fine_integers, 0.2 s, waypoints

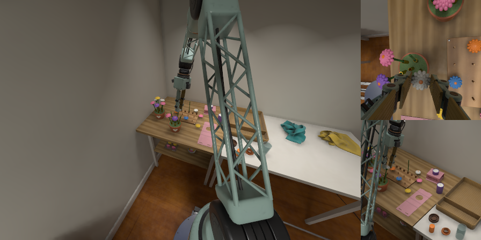R 775 -199 190, -12 22 -97, 50 -83 -25, 42. Base. Head -28 40. Camera 55 170 740, 68 -36 -64, -47 -88 0
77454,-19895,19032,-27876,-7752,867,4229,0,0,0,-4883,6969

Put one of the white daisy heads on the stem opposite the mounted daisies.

77325,-19713,18732,-27929,-7775,782,4020,10,-4,2,-4876,6974
